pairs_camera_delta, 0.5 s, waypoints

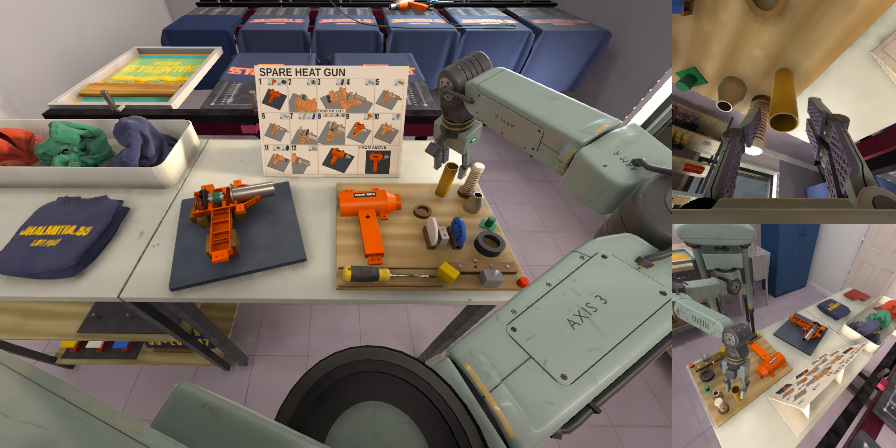R 299 -150 682, 28 45 85, -59 -62 52, 53. Base. Head 20 50. Camera 536, 0 -64 -77

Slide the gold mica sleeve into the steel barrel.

position x=+0 y=+2 z=+3 rotation rx=+0.0 ry=+0.0 rz=+0.0 grip=-24 | base forward=+0 left=+0 turn_left=+0.0
